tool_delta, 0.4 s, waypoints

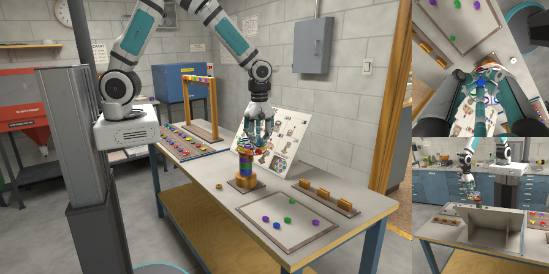R 178 317 863, 0 100 0, -48 0 88, 18, tips 0 -17 147, 17 -5 147, 10 14 147, -10 13 148, -16 -5 147. Base. Camera 535, -2 32 95, 100 6 0

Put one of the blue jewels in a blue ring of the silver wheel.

R501500503500500500504t500497499i503499500m501503500r498502499l497499499 B500500500
